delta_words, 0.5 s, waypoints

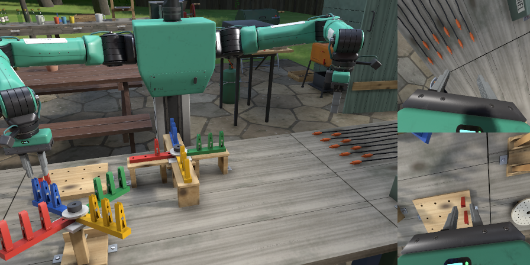R -462 470 713, 0 100 -1, -97 0 -23, 29. L 451 371 942, 0 100 0, -42 0 -91, 68. Base. Camera 566, -1 44 90, 100 1 0

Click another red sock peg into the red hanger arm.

R right 3 tipaway 0 L right 0 tipaway 0 B500500500
